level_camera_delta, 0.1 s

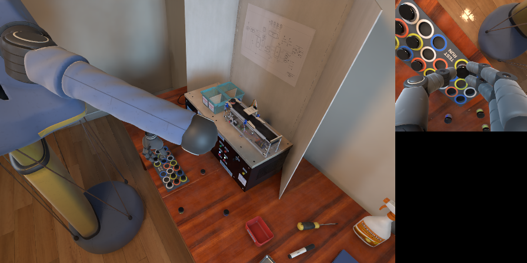R -230 999 784, 1 100 0, -96 0 28, 18, tips 0 -21 176, 15 20 178, -15 20 178. Base. Camera 1077, 0 71 71, 100 -1 0

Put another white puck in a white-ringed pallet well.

R530500453500500500485t500507498i500495498m500494498 B500500500
